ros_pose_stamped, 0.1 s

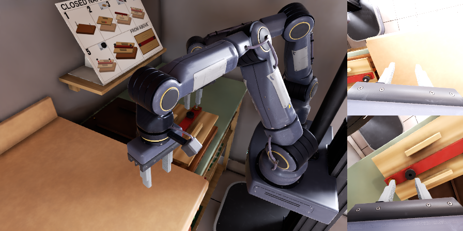R 425 91 164, 0 0 -100, 42 91 -1, 47. L 341 511 252, 1 0 -100, 30 95 0, 50. Base. Camera 161 797 680, 35 -71 -61, -89 -45 1
right_pose: {position: {x: 0.4248, y: 0.0905, z: 0.1635}, orientation: {x: -0.215, y: -0.977, z: 0.003, w: 0.001}}
right_gripper: {position: 0.0472}
left_pose: {position: {x: 0.3412, y: 0.5108, z: 0.2515}, orientation: {x: 0.152, y: 0.988, z: 0.001, w: 0.005}}
left_gripper: {position: 0.0496}
base: {forward: 0.0000, left: 0.0000, turn_left: 0.000}

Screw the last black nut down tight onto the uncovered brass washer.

right_pose: {position: {x: 0.4261, y: 0.1079, z: 0.1567}, orientation: {x: -0.168, y: -0.986, z: 0.003, w: -0.003}}
left_pose: {position: {x: 0.3413, y: 0.5106, z: 0.2512}, orientation: {x: 0.152, y: 0.988, z: 0.001, w: 0.004}}
